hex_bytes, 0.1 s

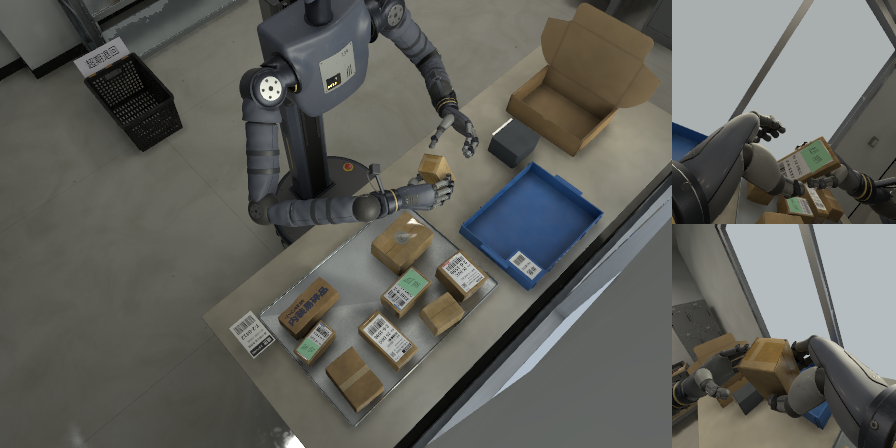R 221 1136 752, 54 38 75, 83 -34 -43, 50, tips 15 14 124, 21 79 125, 4 80 125, -12 80 122, -28 76 109. L 261 1114 835, -44 13 -89, -83 33 45, 82, tips 15 1 124, 21 -95 125, 4 -95 125, -12 -96 122, -27 -96 106. Base. Camera 1426, -4 88 47, 100 4 0

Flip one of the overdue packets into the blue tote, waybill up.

8078078027F581680DA1C800800800800800800800800800800800800800800800800800800800800800258800800800800800800800800800800800800800800800800800800
